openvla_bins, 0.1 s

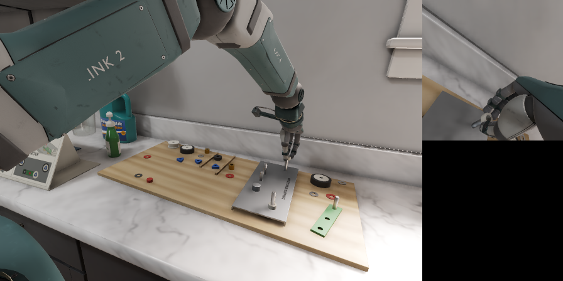R 246 47 723, -3 94 34, 65 -24 72, 12, tips 15 33 124, 23 60 125, 6 60 125. Base. Camera 362, 3 -94 -34

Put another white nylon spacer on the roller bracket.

128 130 129 128 128 128 0 128 128 128 128 128 128 128 128 128 128 128 128
